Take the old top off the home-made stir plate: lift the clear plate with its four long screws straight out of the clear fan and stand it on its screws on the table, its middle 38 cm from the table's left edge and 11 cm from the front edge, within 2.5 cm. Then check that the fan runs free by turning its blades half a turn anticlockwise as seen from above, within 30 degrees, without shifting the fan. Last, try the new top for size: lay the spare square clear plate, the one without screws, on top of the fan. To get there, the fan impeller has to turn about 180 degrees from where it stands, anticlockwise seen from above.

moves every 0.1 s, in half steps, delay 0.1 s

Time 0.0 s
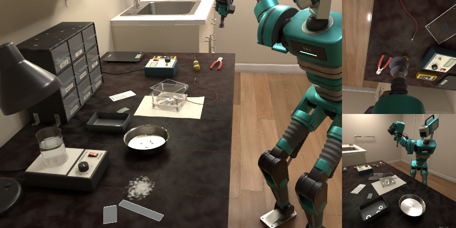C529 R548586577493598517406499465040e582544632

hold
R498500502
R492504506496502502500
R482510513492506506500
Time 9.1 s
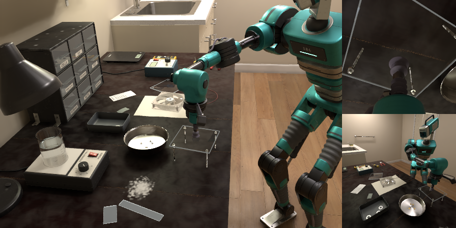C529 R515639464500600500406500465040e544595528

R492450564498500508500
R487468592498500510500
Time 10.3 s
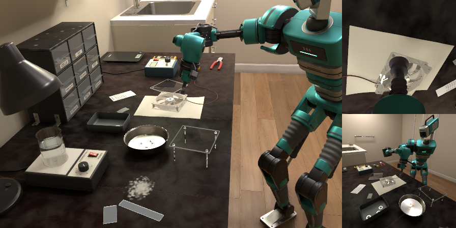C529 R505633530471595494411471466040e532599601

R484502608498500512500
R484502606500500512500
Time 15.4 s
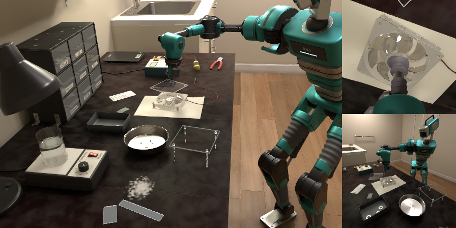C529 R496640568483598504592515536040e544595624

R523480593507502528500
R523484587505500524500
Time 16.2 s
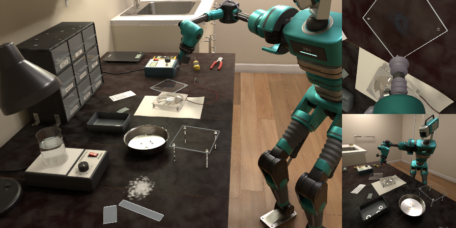C529 R502635593460591508586534537040e565585642

hold
R498502500500500498460
R490512506500500494500
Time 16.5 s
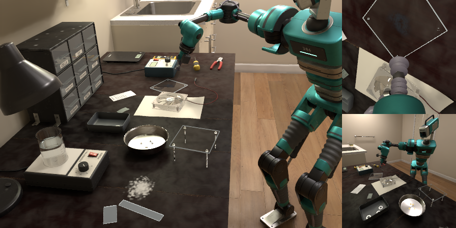C529 R502635593461592509587534537040e565585642

R482526511496500486500
R473540517495500476500
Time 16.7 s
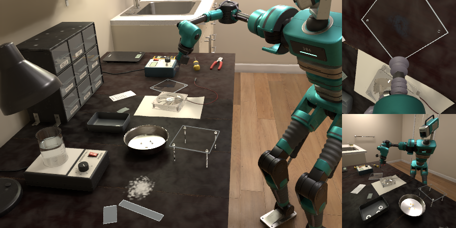C529 R500638594465593508588530537000e564586641

R467550521493500468500
R467556519491500464500
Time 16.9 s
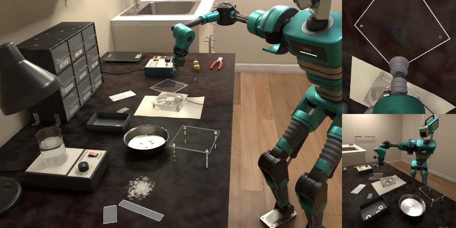C529 R496643596477597505591520536000e560588638

R471558519491500466500
R480558513493500472500
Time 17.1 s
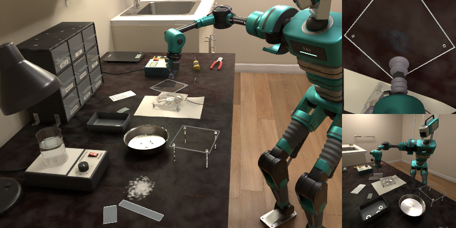C529 R493650598491600502593508535000e555591635

R488554508497500480500
R494540504498500490500
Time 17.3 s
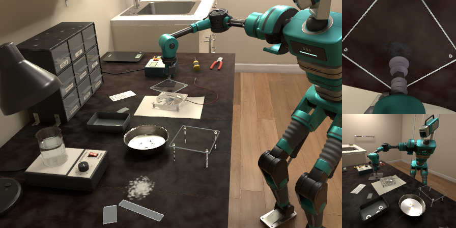C529 R492656599499600500594501535000e552594632

R498526502
R502512500
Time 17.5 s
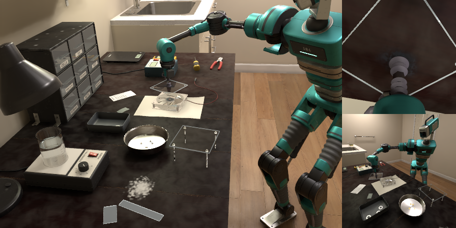C529 R491658599500600500594500535000e551595631

hold
hold
hold
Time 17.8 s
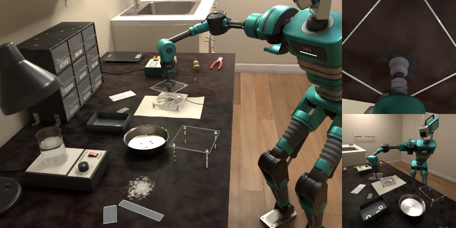C529 R491658599500600500594500535000e551595631

R500500500
R500494500
R500480500
R500466500
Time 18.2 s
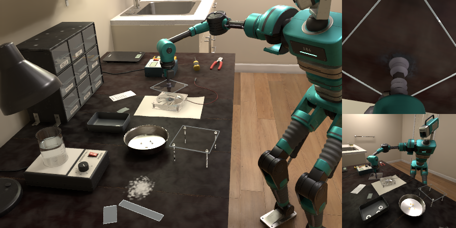C529 R491658599500600500594500535000e551594632

R500458500
R500454500
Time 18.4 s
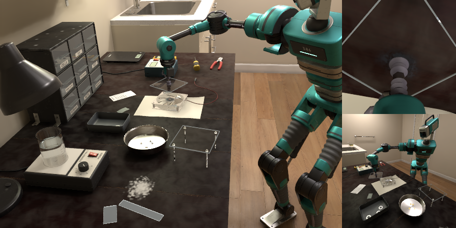C529 R491653599500600500593500535000e552593632

R500458500
R500470500
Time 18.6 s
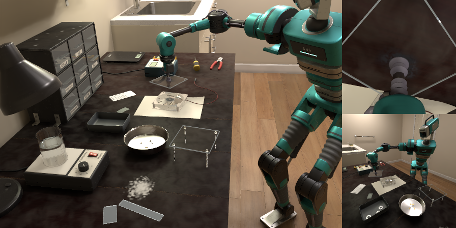C529 R491648599500600500594500535000e552592633

R500484500
hold
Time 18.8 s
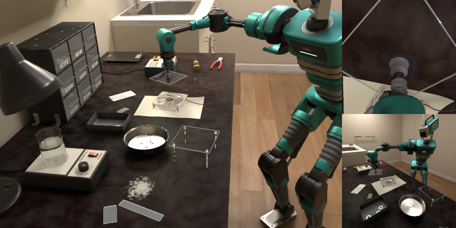C529 R491646599500600500594500535000e553592633

hold
hold
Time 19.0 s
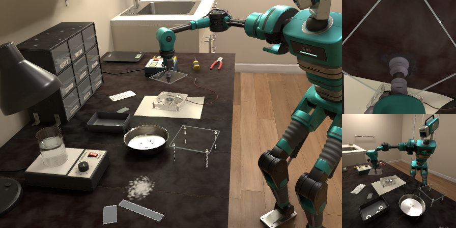C529 R491645599500600500594500535000e553592633

R501498482
R501494462500498500500
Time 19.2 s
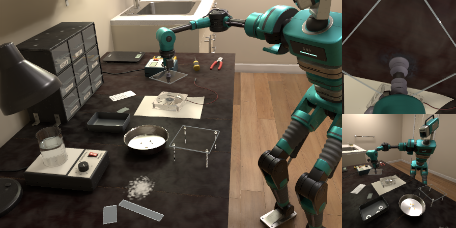C529 R492645598500600500594500535000e552592632

R502492438500490500500
R503490420500484500500
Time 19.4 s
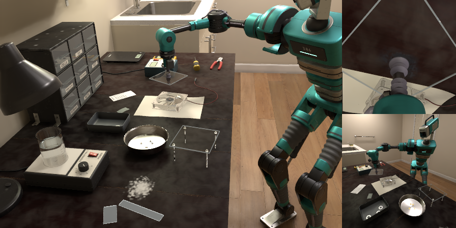C529 R492644591500600500592500538000e550593630

R501492408500478500500
R501494404500476500500
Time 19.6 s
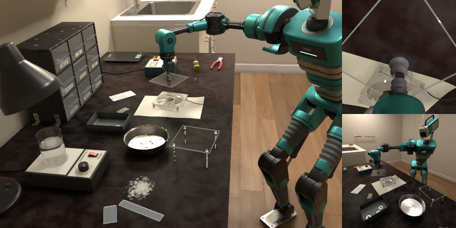C529 R492643581500600500589500546000e546595626

R503498404500476500500
R503500406500476500500
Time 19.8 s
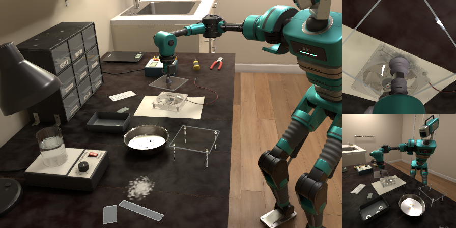C529 R492643571500600500584500554000e542598621

R503512410498478500500
R503524420498482500500
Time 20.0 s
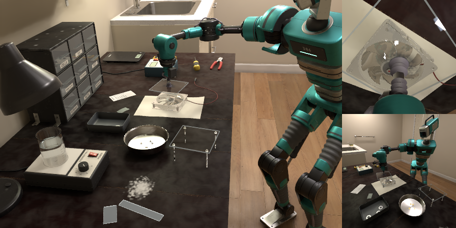C529 R493645559500600500578500562000e538600614

R502532452500490500500
R501534482500496500500
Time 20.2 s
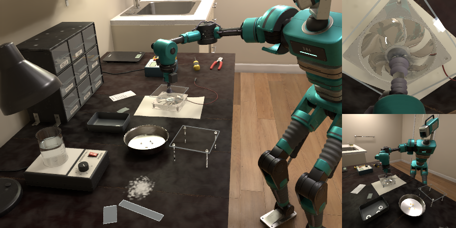C529 R493648555500600500577500564000e536602610

R500528498
R500518500
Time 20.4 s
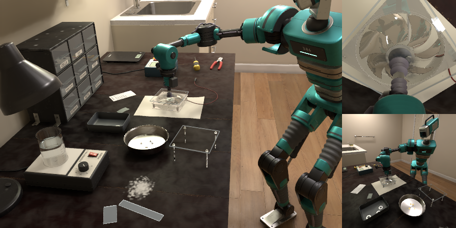C529 R493651554500600500576500565000e536603610

R500508500
hold
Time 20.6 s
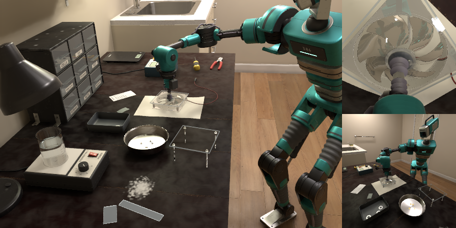C529 R493652554500600500576500565000e536603610

hold
R500500500500500500530
hold
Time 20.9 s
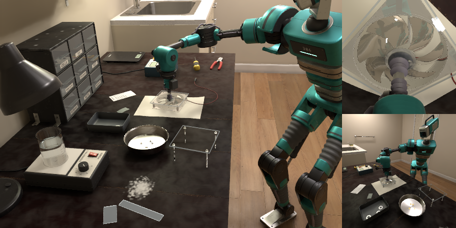C529 R493652554500600500576500565000e536603610

hold
hold
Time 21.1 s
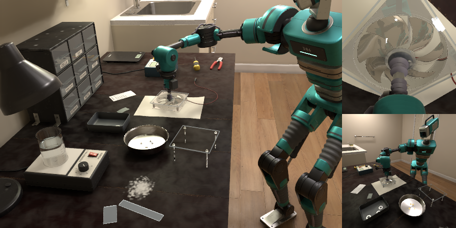C529 R493652554500600500576500565040e536603610

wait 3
R500498500
R500490500
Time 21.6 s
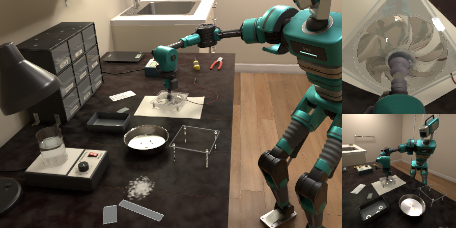C529 R493652554500600500576500565040e536603610

R500476500
R506454498500500508500
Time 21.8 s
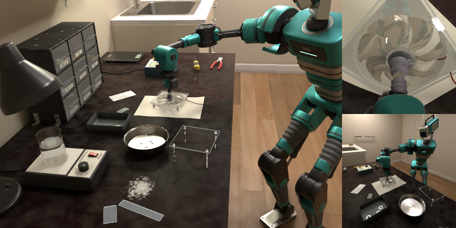C529 R493650554500600500576500565040e536603610

R518432497497500520500
R530422495495500528500
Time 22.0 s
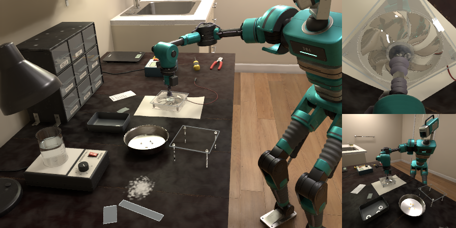C529 R494644554495600499576504565040e537600613

R540426491493500532500e521464541
R548432488493500534500e521466537
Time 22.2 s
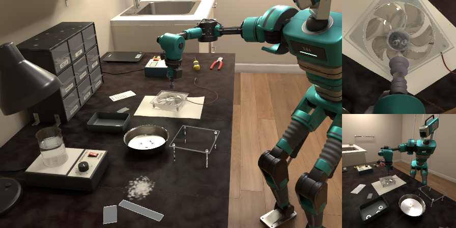C529 R498636553484599497575514564040e539596617

R553434486493500532500e517478527
R546444490495500526500
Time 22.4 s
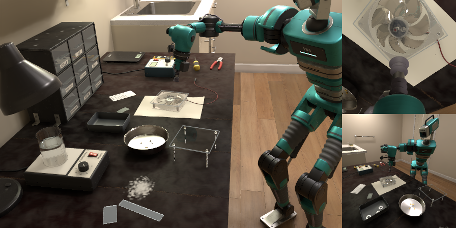C529 R504628552471595494572526564040e541593620

R534460493497500516500
R520476495498500508500
